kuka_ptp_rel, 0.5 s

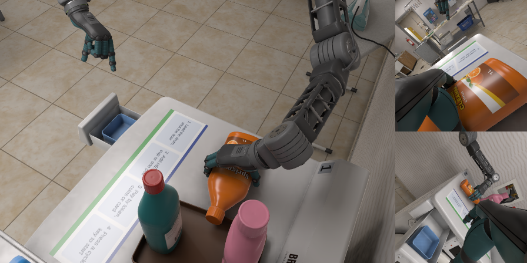R joints 38 45 -32 108 -99 70 120, 544 -162 1113, 41 9 -91, -3 100 8, 66, tips 15 -8 124, 15 102 125, 6 43 74, -10 40 66. L joints 51 35 -30 59 81 -90 -80, 625 319 1021, 5 0 -100, -10 100 0, 96, tips 15 17 120, 21 -109 123, 4 -97 125, -12 -97 122. Torso joints 466. Camera 1031 465 1742, -52 -32 -79, -51 86 0

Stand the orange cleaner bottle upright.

R: PTP_REL {A1 -0.03, A2 0.05, A3 0.03, A4 0.03, A5 0.03, A6 0.01, A7 -0.01}
R: GRIP(65.4)
L: PTP_REL {A1 -0.15, A2 0.06, A3 0.04, A4 0.17, A5 0.03, A6 0.03, A7 0.05}
L: GRIP(79.6)
L: SET_thumb({thumb_x 0.2, thumb_y -34.7, thumb_z 4.8})
L: SET_index({index_x -0.8, index_y 23.1, index_z 4.7})
L: SET_middle({middle_x 0.0, middle_y 8.1, middle_z -0.7})
L: SET_ring({ring_x 0.0, ring_y 8.4, ring_z 0.8})
